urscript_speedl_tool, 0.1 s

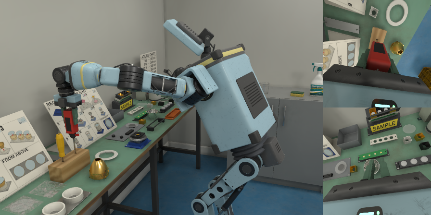R -36 480 1908, -70 64 31, 41 0 91, 16. L -415 420 1216, 1 100 0, 93 -1 -36, 42. Base. Camera 647, -1 29 96, 100 3 0

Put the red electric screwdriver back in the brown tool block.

speedl(in_tool([0.000, 0.000, 0.000, 0.00, 0.00, 0.00]), a=5) # right
rq_move(217) # right
speedl(in_tool([-0.001, 0.005, 0.120, 0.00, 0.00, 0.00]), a=5) # left
rq_move(182) # left
set_base([0.000, 0.000, 0.00])
